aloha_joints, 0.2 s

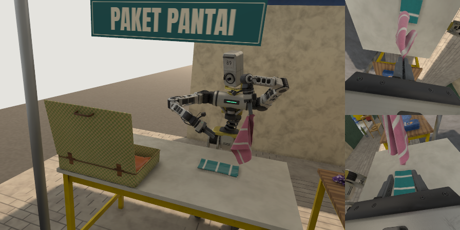R joints 81 45 -86 87 139 -57 -72, 482 -62 251, -8 86 -50, 100 9 0, 49. L joints 132 21 -110 78 118 -106 -45, 461 149 431, 2 26 -97, -100 8 0, 3. Torso joints 454. Base. Camera 1986 142 808, -91 -30 -28, -33 94 6
[2.297, 0.363, -1.921, 1.353, 2.051, -1.857, -0.788, 0.03, 1.408, 0.788, -1.499, 1.523, 2.427, -0.999, -1.261, 0.44, 0.454, 0.000, 0.000, 0.000]

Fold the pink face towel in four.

[2.297, 0.363, -1.921, 1.352, 2.051, -1.857, -0.791, 0.02, 1.409, 0.788, -1.499, 1.523, 2.427, -0.999, -1.260, 0.44, 0.454, 0.000, 0.000, 0.000]
